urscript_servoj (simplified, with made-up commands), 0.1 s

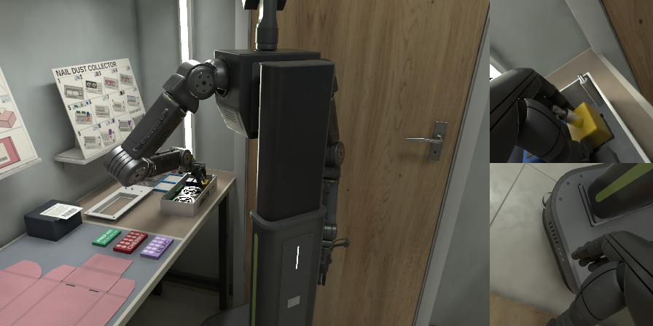R joints 2 22 -119 38 -30 -18 26, 0 -291 474, 29 -49 -82, -41 71 -57, 81, tips 13 -10 103, 18 89 104, 3 90 105, -11 90 102, -24 88 86. L joints 2 46 -48 116 30 -31 14, 351 85 803, 3 -26 -96, -74 64 -20, 19, tips 12 -17 104, 12 -60 105, 5 -37 53, -9 -36 47, -18 -36 43. Torso joints 791. Base. Camera -882 588 1400, 81 -46 -36, -48 -88 2
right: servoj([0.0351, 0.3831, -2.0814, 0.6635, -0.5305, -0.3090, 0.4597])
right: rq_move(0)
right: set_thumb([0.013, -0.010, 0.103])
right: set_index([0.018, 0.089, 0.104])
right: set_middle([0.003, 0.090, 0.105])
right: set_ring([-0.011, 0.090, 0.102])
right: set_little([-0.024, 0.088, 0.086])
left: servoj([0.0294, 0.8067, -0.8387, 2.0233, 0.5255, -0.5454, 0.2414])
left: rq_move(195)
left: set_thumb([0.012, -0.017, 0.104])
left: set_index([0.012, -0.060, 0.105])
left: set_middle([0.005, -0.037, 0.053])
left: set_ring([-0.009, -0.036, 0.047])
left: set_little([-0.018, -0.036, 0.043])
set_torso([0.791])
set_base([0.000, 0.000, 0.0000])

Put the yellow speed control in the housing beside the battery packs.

right: servoj([0.0353, 0.3832, -2.0818, 0.6642, -0.5295, -0.3094, 0.4590])
left: servoj([0.0227, 0.7580, -0.8287, 2.0432, 0.4226, -0.6687, 0.2593])
left: rq_move(244)
left: set_thumb([0.014, -0.036, 0.100])
left: set_index([0.015, -0.042, 0.100])
left: set_ring([-0.009, -0.035, 0.047])
